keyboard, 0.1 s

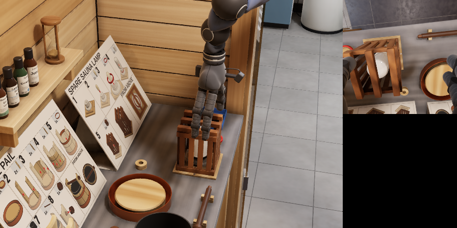R 127 843 1390, 1 100 0, -39 0 -92, 145, tips 0 -82 179, 15 85 180, -15 85 180. Base. Camera 1062, 1 52 86, 100 -2 0

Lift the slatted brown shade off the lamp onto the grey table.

> a6 f11 w17 q2 index 0 2 1 middle 0 2 1
